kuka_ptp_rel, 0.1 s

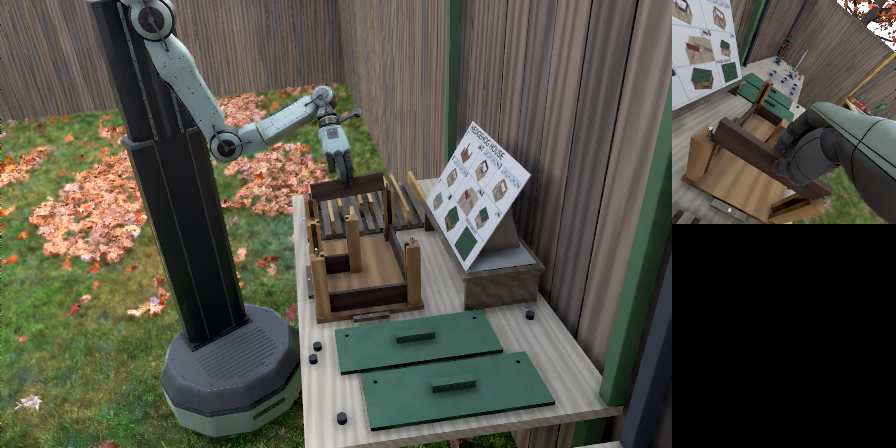R joints -65 12 100 -46 -107 82, 414 363 239, 13 0 -99, 85 -52 12, 6, tips 19 43 148, 30 68 150, 9 68 149, -13 51 67. Torso joints 795. Base. Camera 1602 -486 897, -72 48 -49, 60 80 -9

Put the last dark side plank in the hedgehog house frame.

PTP_REL {A1 0.04, A2 0.38, A3 -1.15, A4 0.05, A5 0.00, A6 -0.02}
GRIP(0.0)
